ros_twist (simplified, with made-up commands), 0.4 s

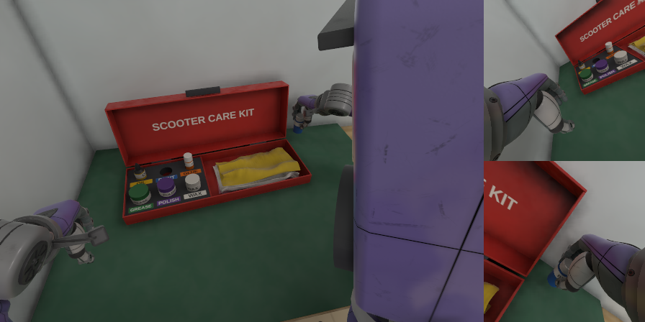R 607 -402 79, 25 -10 -96, 89 -37 27, 29, tips 15 24 124, 24 68 126, 6 68 125, -10 43 56. L 509 285 142, 9 -2 -100, -98 17 -9, 43, tips 14 -17 124, 21 -76 125, 4 -76 125, -13 -77 122. Base. Camera 163 197 550, 58 -45 -68, -61 -79 0

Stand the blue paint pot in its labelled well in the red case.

right_twist: {linear: {x: -0.117, y: 0.060, z: 0.062}, angular: {x: 0.01, y: 0.01, z: 0.06}}
right_gripper: {position: 0.014}
right_thumb: {thumb_x: 0.000, thumb_y: 0.000, thumb_z: 0.000}
right_index: {index_x: -0.002, index_y: 0.000, index_z: -0.002}
right_middle: {middle_x: 0.000, middle_y: 0.000, middle_z: 0.000}
right_ring: {ring_x: 0.000, ring_y: 0.000, ring_z: 0.000}
left_twist: {linear: {x: 0.000, y: 0.000, z: 0.000}, angular: {x: 0.00, y: 0.00, z: 0.00}}
left_gripper: {position: 0.043}
left_thumb: {thumb_x: 0.000, thumb_y: 0.000, thumb_z: 0.000}
left_index: {index_x: 0.000, index_y: 0.000, index_z: 0.000}
left_middle: {middle_x: 0.000, middle_y: 0.000, middle_z: 0.000}
left_ring: {ring_x: 0.000, ring_y: 0.000, ring_z: 0.000}
cmd_vel: {linear: {x: 0.000, y: 0.000}, angular: {z: 0.000}}
